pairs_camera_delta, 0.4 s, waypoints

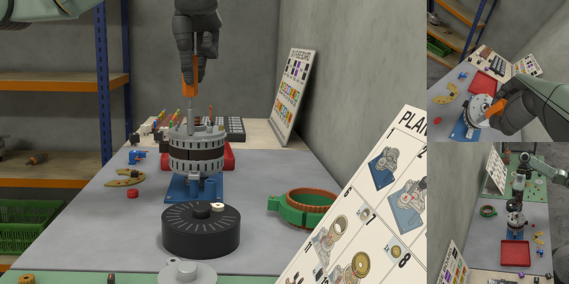R -43 -133 792, -1 97 25, 18 -24 95, 22, tips 19 35 148, 31 78 150, 8 74 149, -14 50 69. Base. Camera 323, 2 -97 -25

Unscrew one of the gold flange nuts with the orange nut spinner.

position x=-1 y=-1 z=+0 rotation rx=+0.0 ry=-0.6 rz=+0.1 grip=+10 thumb thumb_x=+0 thumb_y=-6 thumb_z=+0 index index_x=+0 index_y=+6 index_z=+0 middle middle_x=+0 middle_y=+8 middle_z=+0 ring ring_x=+0 ring_y=+0 ring_z=+2
